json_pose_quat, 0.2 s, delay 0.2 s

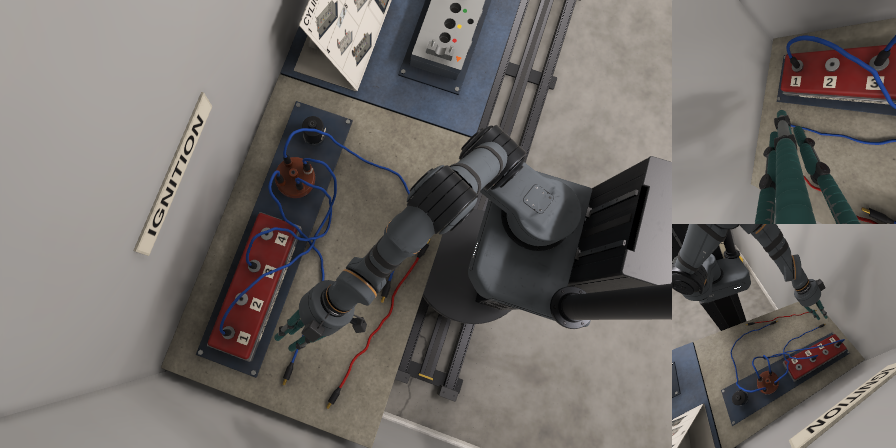R 496 422 1049, 39 52 -76, 73 -68 -9, 30. Base. Camera 385 347 2286, 7 -16 -98, -95 -32 -2
{"arm": {"position": [0.496, 0.422, 1.049], "rotation": [0.175, -0.866, -0.363, -0.297], "gripper": 0.030}, "base": [0.000, 0.000, 0.000]}

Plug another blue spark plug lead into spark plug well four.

{"arm": {"position": [0.487, 0.471, 1.018], "rotation": [0.306, -0.910, -0.204, -0.194]}}
